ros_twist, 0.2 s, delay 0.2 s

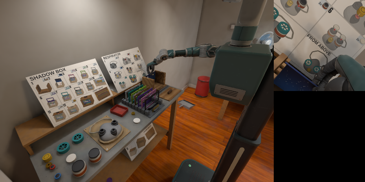R 655 -240 982, 7 -2 -100, 100 2 7, 0, tips 15 41 125, 24 54 125, 6 54 125, -10 43 56, -22 41 51. Base. Camera 24 702 1447, 56 -66 -50, -77 -63 -4

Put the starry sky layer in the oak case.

twist: {linear: {x: 0.000, y: 0.000, z: 0.000}, angular: {x: 0.00, y: 0.00, z: 0.00}}
gripper: {position: 0.004}
thumb: {thumb_x: -0.001, thumb_y: -0.012, thumb_z: -0.003}
index: {index_x: 0.001, index_y: 0.009, index_z: -0.003}
middle: {middle_x: 0.000, middle_y: 0.009, middle_z: -0.003}
ring: {ring_x: 0.000, ring_y: 0.000, ring_z: 0.000}
little: {little_x: 0.000, little_y: 0.000, little_z: 0.000}
cmd_vel: {linear: {x: 0.000, y: 0.000}, angular: {z: 0.00}}
